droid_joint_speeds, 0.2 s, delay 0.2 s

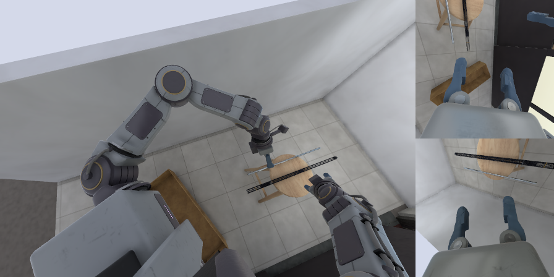R joints 133 -11 -3 95 -3 -6 -77, 533 -187 889, 53 -3 -85, -85 4 -53, 62. L joints 107 20 63 86 33 -24 138, 456 -1 892, 8 -58 -81, -53 -72 45, 62. Torso joints 409. Base. Camera 195 44 1427, 23 28 -93, 78 -63 0

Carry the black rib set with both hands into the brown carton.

[-0.19, -0.08, -0.08, -0.65, 0.13, -0.62, -1.46, 0.14, 0.01, -0.47, 0.09, -0.54, 0.17, -0.23, 0.33, 0.14, 0.000, 0.000, 0.000, 0.00]
